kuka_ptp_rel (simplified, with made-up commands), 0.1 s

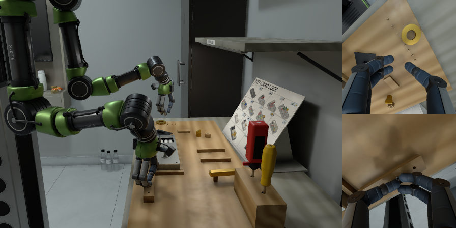R joints 20 -8 110 34 -97 101, 409 -295 39, -4 -10 -99, -42 -90 11, 0, tips 0 -8 129, 12 9 132, -12 4 129. L joints 7 -1 112 -26 -80 -140, 489 317 96, 0 1 -100, 66 75 0, 21, tips 0 20 145, 12 -19 146, -12 -19 146. Torso joints 719. Base. Camera 439 -1056 465, 5 96 -27, 100 -5 0

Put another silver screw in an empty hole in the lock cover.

R: PTP_REL {A1 0.01, A2 0.01, A3 0.24, A4 0.02, A5 -0.22, A6 0.14}
